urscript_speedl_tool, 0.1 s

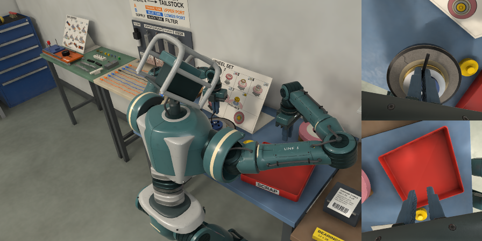R 326 792 944, 0 100 1, -71 1 -70, 20. L 70 842 1247, -1 100 -2, 87 0 -48, 4. Base. Camera 1007, -7 57 82, 99 13 0

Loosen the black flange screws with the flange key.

speedl(in_tool([0.000, 0.000, 0.000, 0.00, 0.00, 0.00]), a=5) # right
rq_move(208) # right
speedl(in_tool([-0.006, 0.002, -0.001, -0.06, -0.01, -0.02]), a=5) # left
rq_move(254) # left
set_base([0.000, 0.000, 0.00])
